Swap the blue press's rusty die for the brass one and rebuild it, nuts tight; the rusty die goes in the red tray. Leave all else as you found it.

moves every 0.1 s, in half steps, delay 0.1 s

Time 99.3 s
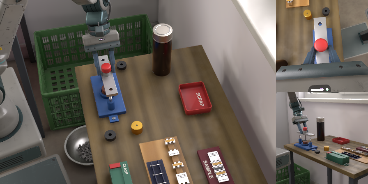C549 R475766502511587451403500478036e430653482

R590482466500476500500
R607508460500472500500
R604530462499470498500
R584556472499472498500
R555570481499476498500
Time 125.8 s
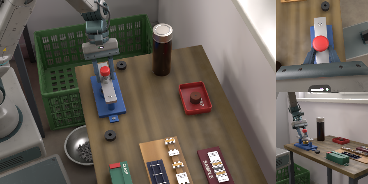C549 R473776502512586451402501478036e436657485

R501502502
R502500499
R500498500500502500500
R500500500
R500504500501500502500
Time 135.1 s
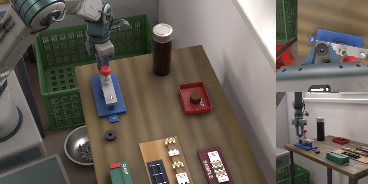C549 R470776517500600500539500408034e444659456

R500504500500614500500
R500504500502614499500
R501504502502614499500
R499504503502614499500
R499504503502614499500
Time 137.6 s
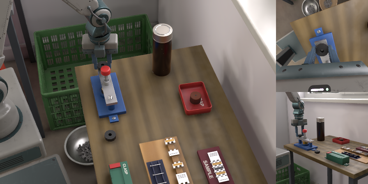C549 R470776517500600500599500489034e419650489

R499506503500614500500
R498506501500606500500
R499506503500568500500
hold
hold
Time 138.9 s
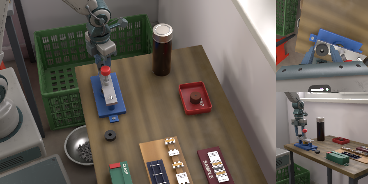C549 R470776517501600500560499420044e416651494

hold
R499502498500482500500
R497504499500436500500
R498504501500398500500
R500500500500382500500
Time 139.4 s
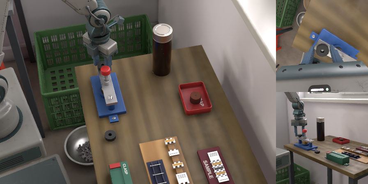C549 R470776517500600500582499442044e417651493

R500498500500380500500
R500498500500380500500
R500500500500380500500
R500500500500380500500
R500500500500380500500
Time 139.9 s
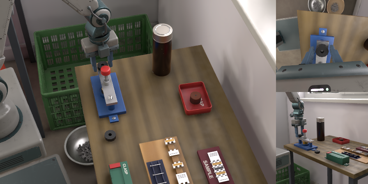C549 R470776517501600500588499548044e420650488

R500500500500380500500
R502500499500380500500
R501500497498380501500
R499500498498380501500
R500500500500380500500
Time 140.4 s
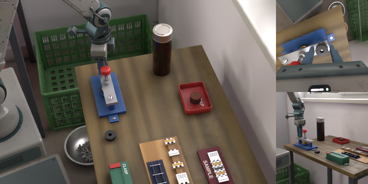C549 R470776517500600500495500600044e424650482

R500498500500380500500e519502474
R500498500500380500500
R500500500500380500500
R500500500500380500500
R500500500500380500500
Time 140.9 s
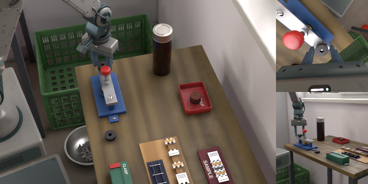C549 R470776517500600500408500539044e428651476

R500500500500380500500
R500500500499380498500
R502500499499380498500
R499500498500380500500
R500500500500380500500
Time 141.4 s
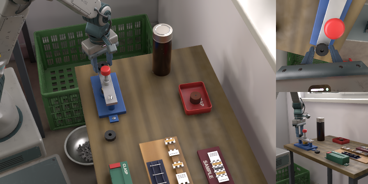C549 R470776517501600500425501434044e433652469

R500498500500380500500e529516462
R500500500498380501500
R501500497500380500500
R500500500500380500500
R500498500500400500460
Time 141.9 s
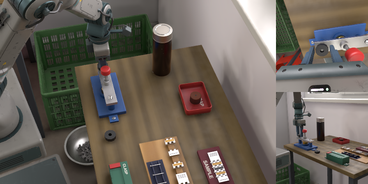C549 R470776517500600500527500404044e441657460

R500500500500446500460
R500500500500484500490
R500500500500498500490
R500500500500518500490
R500500500500564500500
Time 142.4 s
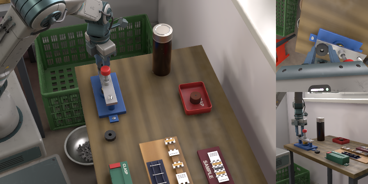C549 R470776517500600500558500418035e444659455

R500500500500604500500
R500502500500620500500
R500502500500620500500
R500502500500620500500
R500502500500620500500
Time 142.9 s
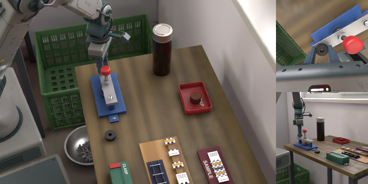C549 R470776517500600500465500406035e438655464

R500502500500620500500
R500502500502620499500
R500502500500620500500
R500502500500620500500
R500502500502620499500
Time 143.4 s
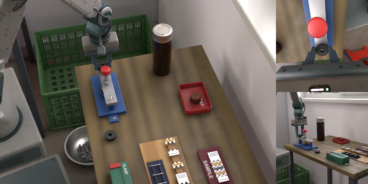C549 R470776517500600500400500491035e431652472

R500502500500620500500
R500502500500620500500
R500502500500620500500
R500502500500620500500
R500502500500620500500
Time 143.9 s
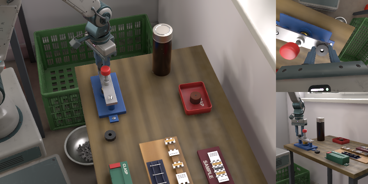C549 R470776517500600500448500586035e426651479

R500502500500620500500
R500502500500620500500
R500502500500620500500
R500502500500620500500
R500502500500620500500e492500515
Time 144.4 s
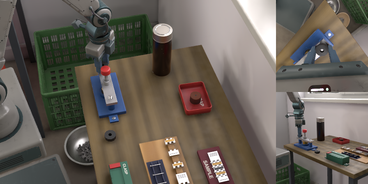C549 R470776517500600500554500584035e422650484

R498502501500620500500
R498502501500620500500
R498502501500620500500
R498502501500620500500
R498502501500620500500
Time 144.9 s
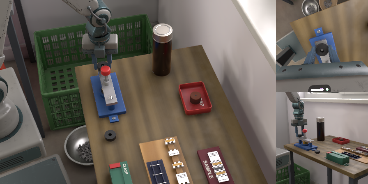C549 R470776517500600500599500488035e419650489

R498502501500620500500
R498502501500602500500
R498502501500556500500
hold
hold
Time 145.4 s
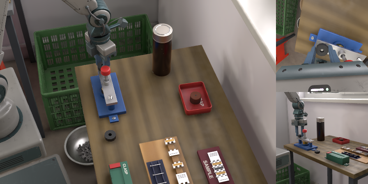C549 R470776517500600500559499420035e416651494

R498502501500500500510
hold
hold
hold
R500500500502496499500
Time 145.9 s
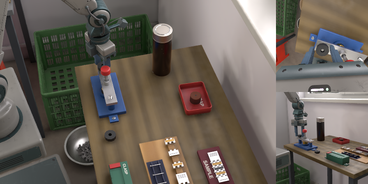C549 R470776517500600500559499419045e416651495

R500500500500458500500
R502500499500412500500
R502500499500386500500
R500498500500380500500
R500498500500380500500
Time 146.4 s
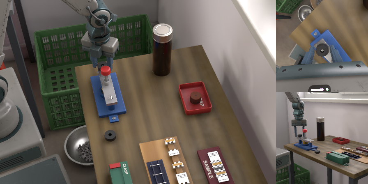C549 R470776517500600500596500472045e418651492

R500500500500380500500
R500500500500380500500
R500500500500380500500
R500500500500380500500
R500500500500380500500
